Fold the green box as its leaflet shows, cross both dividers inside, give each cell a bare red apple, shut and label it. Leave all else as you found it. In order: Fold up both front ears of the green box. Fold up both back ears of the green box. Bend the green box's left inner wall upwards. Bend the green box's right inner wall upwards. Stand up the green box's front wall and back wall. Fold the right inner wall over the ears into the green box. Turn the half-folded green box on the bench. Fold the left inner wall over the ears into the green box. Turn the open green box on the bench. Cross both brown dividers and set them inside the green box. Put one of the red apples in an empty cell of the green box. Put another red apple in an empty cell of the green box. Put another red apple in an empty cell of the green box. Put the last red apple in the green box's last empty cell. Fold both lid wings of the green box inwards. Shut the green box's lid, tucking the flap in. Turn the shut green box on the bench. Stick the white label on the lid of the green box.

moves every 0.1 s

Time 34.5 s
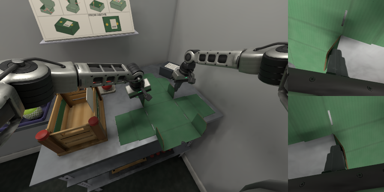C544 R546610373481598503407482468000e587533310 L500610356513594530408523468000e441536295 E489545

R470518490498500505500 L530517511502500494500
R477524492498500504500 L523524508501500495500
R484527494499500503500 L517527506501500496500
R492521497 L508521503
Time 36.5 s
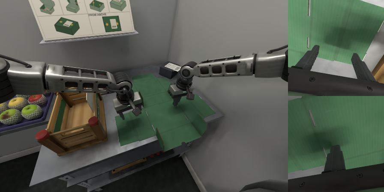C544 R544617349492600499406492468000e595529305 L484612328507599508406509467075e422530291 E489545

R503512493 L476502484
L492501494498500501500
hold
hold
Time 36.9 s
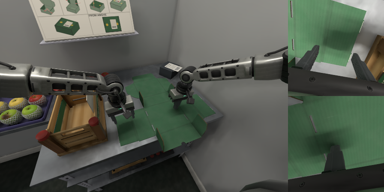C544 R545620347493600498406493467000e595530306 L478613324506600503406506467075e417530289 E489545

hold
hold
L499500500
R499500501 B500500498
R498500501 L498500500 B500500495
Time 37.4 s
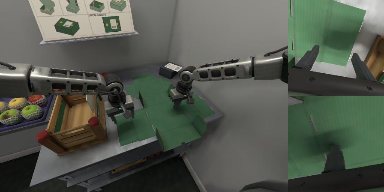C544 R545620348493600498406493467000e595530306 L477613324506600502406506467075e417530289 E489545

R497500501 L497500499 B500500492
R495500501500499500500 L496500499500499500500 B500500490
R493500502500498500500 L495500499500498500500 B500500488
R491500503500498500500 L493500498500498500500 B500500485
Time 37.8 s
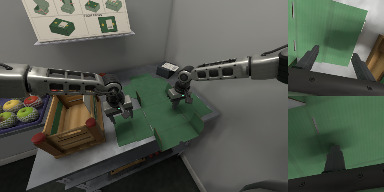C544 R543620348493600498406493465000e593530307 L476613324506600503406506466075e415529289 E489545

R490500503500498500500 L492500497500498500500 B500500483
R488500503500497500500 L490500497500497500500 B500500482
R486500504500496500500 L488500497500496500500 B500500481
R483500505500496500500 L487500496500496500500 B500500479
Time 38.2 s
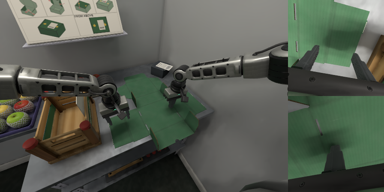C544 R538620350493600497408493461000e589531309 L471613322506600503408506462075e412529287 E489545

R482500504500497500500 L486500496500496500500 B500500478
R481500504500496500500 L486500495499496500500 B500500477
R481500505500496500500 L485500495499496500500 B500500476
R480500504500496500500e481501508 L484500494500496500500 B500500476
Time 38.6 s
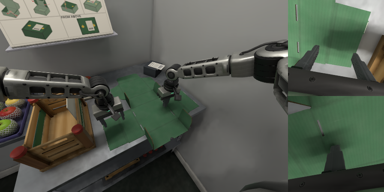C544 R530620352494600497410493456000e582532312 L465613320505600502410506456075e407528284 E489545

R479500504500495500500e480500507 L484500493500496500500e487496491 B500500476
R478499504500495500500 L484500493500495500500e489495492 B500500477
R478500503500495500500 L484500493500495500500 B500500478
R478501502500495500500 L484500493500495500500 B500500478
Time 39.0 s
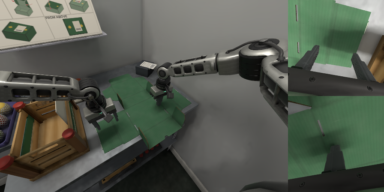C544 R521619353494600496414493450000e574532315 L458613317505600503414506450075e401526280 E489545

R479500502500496500500 L484500493500495500500 B500500479
R480500502500496500500 L486500493500496500500 B500500481
R481500502500496500500 L487500493500496500500 B500500483
R482500501500496500500 L487500493500496500500 B500500484
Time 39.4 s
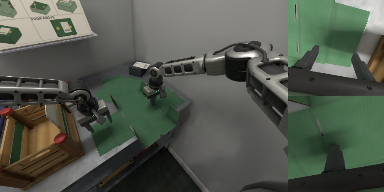C544 R512619354494600496417493445000e567534316 L452612314505600504417506444075e396526276 E489545

R483500501501497500500 L488501493500497500500 B500500486
R485500500501497500500 L490500494500497500500 B500500489
R487500500500497500500 L491500495500497500500 B500500491
R489500500500497500500 L492500496500498500500 B500500494
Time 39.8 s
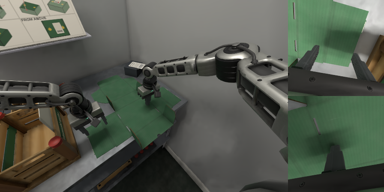C544 R505619354495600496420493441000e561535317 L447613312505600504420506441075e392526272 E489545

R491500501e492499500 L494500496500498500500 B500500496
R493500500500499500500e491497501 L496500497
R495500500500499500500e495499500 L497500498
R496500500 L497500498500499500500
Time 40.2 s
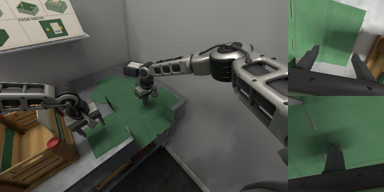C544 R502619354495600496421493439000e558535317 L445613310505600504421507439075e390525270 E489545

R498500500
hold
hold
R505506497 L501511490
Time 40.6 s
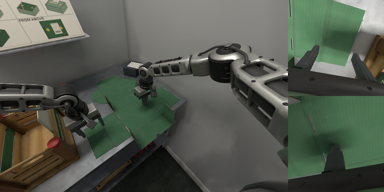C544 R501620354495600496421493439000e557535317 L445613310505600504422507438075e390526270 E489545

R508512495 L501522482
R507513496 L501524486
R502510499 L501519495
R500506499 L502515501
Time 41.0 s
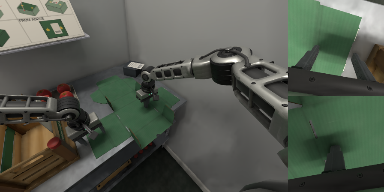C544 R504624353495600496421493439000e559537317 L445622305505600504422507438075e390530270 E489545

R500504500 L503511503
L505506505
L507501506
L508493507
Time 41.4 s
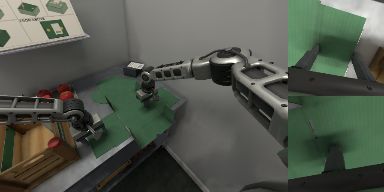C544 R504624353495600496421494439000e559538317 L447624306504600503422505438077e392532272 E489545

L506484505
L506478506
L507477507
R498504498499499501500 L509479509
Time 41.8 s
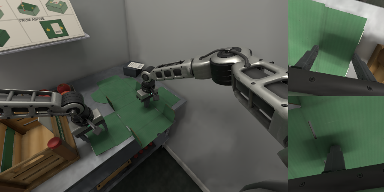C544 R504624354495600497421494439000e559537317 L449617307504600503422505438077e392528272 E489545

L509483508
L503491502
L494501496e495498494
L489521492e494506494
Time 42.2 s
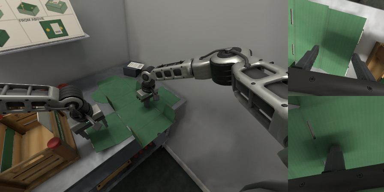C544 R504624353495600496421494438000e559538317 L449613308504600504422506438076e391526271 E489545

L489536492
L497529498
R499504498 L505510504
L507492507
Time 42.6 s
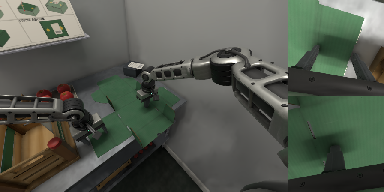C544 R504624353495600496421493438000e559538317 L448624307505600504421507438075e392531272 E489545

L506484505
L506480505499500501500
L508480506
L510482508499500501500
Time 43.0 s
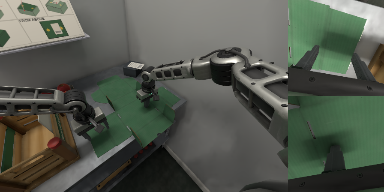C544 R504624353495600496421493438000e559538317 L450616309504600503422505438075e393528274 E489545

L511486509498500502500
L511489509498500503500
L510493508498500503500
L506497505
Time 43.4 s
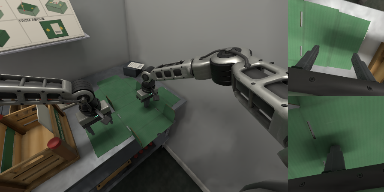C544 R504624353494600496421493438000e559538317 L455611312501600501421501438075e399525278 E489545

hold
hold
L500501500499500500460
L500501500499500500460
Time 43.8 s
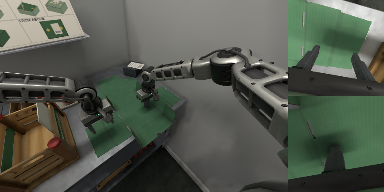C544 R504624353494600496421493438000e559538317 L456611313500600500421500438058e399525279 E489545

L500500500500500500460
L500500500500500500460
L499500501500500500466
hold
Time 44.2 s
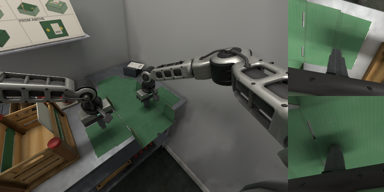C544 R504624353494600496422493438000e559538317 L455611313500600500421500438000e399525279 E489545

hold
hold
R499506498 L495503496501500499531
R499507498 L489505492502500498540
R499509498 L486507490502500497540
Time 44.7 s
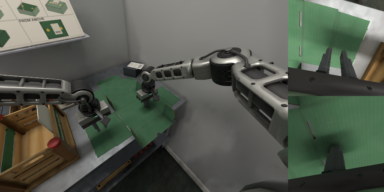C544 R504624353494600496422493438000e559538317 L453612311501600501421502438036e397526277 E489545

R499510498 L487508491502500497539
R499511498 L485516490501500498500
L485523490501500499500
L491523494e496508496
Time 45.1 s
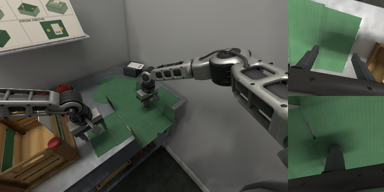C544 R504624354495600496422493438000e559538317 L447618307505600504422506438075e391529271 E489545

L498518499
R498511497 L502513504
L503511504
L505507505
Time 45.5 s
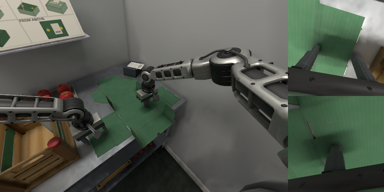C544 R504624354495600496421494438000e559538317 L447624307505600504422506438075e392532273 E489545

L507501507
L508493507
L506484506
L508478507
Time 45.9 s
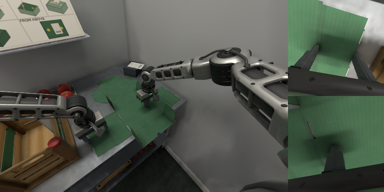C544 R504624354495600497421494438000e559538317 L448621308503600503422504438078e393530274 E489545

L510478509
L511479510
L511483510
L504492505
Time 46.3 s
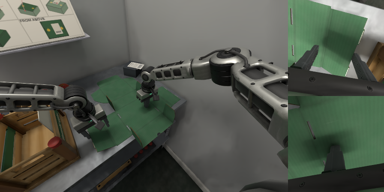C544 R504624354495600497421494438000e559538318 L451613310503600503422504438078e394526275 E489545

L496503498
L490523494
L490536494e496515498
L498528499
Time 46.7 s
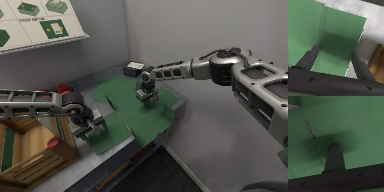C544 R504624354495600497421494438000e559538317 L448621307504600504422506438075e392530273 E489545

L506510505
L507494507
L508483508
L510479509
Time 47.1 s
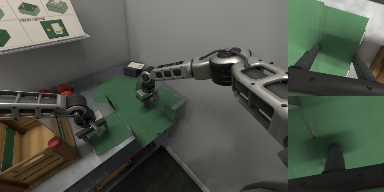C544 R504624354495600497421494438000e559538318 L449620308503600503422504438078e394530274 E489545

L513480511500500499500
L515482513500501500506
R497510497 L517485514500501500500
R498508497 L517489515500500500500
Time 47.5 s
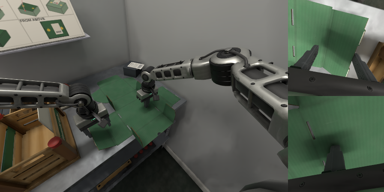C544 R504624354495600497421494438000e559538318 L452613311500600500421500438078e397526277 E489545

R498505497 L516494514500500500490
L510499509500500499460
L504500504501500499460
L501501501501500499460
